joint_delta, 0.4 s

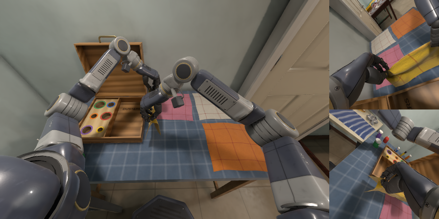R joints 0 83 -64 78 94 -81 -27, 397 144 163, 0 -1 -100, -23 97 -1, 0, tips 17 50 120, 23 61 125, 5 58 124, -13 54 122, -28 56 109. L joints 40 83 -59 63 97 -89 -48, 582 208 162, 0 -1 -100, -35 94 -1, 0, tips 18 -45 122, 26 -58 125, 4 -57 124, -13 -53 122, -28 -55 109. Torso joints 471. Base. Head 14 46. Camera 112 21 533, 67 17 -72, 25 -97 0

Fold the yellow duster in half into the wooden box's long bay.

R462500490444492517475501t502522486i497479491m500492496r500500500l500500500 L500499501449497490445501t502472484i494520491m501508496r500499500l500500500 T501 B500500500
